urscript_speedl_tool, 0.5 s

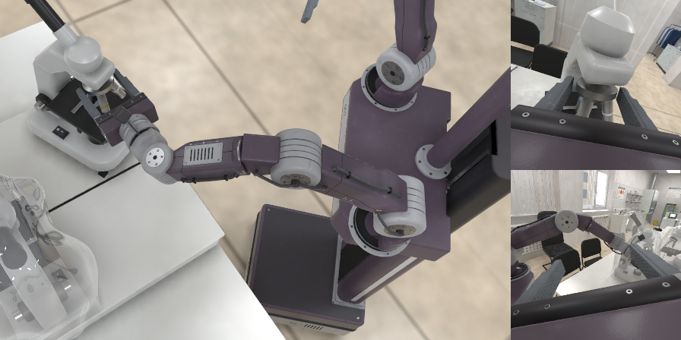R 218 913 828, -29 11 -95, -92 -31 24, 110. L -140 1087 695, -55 27 79, 80 -11 60, 74. Camera 1392, 16 89 43, 98 -17 0

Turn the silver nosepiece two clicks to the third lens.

speedl(in_tool([-0.001, 0.002, -0.001, 0.00, 0.00, 0.00]), a=5) # right
rq_move(0) # right
speedl(in_tool([0.000, 0.001, 0.083, 0.00, 0.00, 0.00]), a=5) # left
rq_move(83) # left
